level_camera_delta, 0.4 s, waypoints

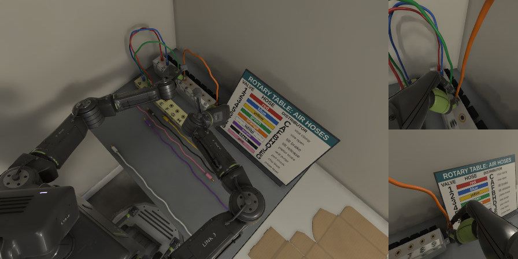R 99 848 492, -6 74 67, 100 0 8, 2, tips 15 35 124, 16 58 125, 7 46 62, -11 43 55, -22 42 50. L -38 914 690, 54 74 39, 57 2 -82, 0, tips 16 -36 124, 17 -54 126, 6 -43 66, -9 -40 58, -21 -40 53. Base. Camera 1034, 1 91 42, 100 -1 0

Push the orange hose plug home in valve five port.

R501501502500500500498t501518493i504482493m500499499r500501500l501500500 L499516499498500502500t502474489i505526487m500499498r499499499l500499498 B500500500
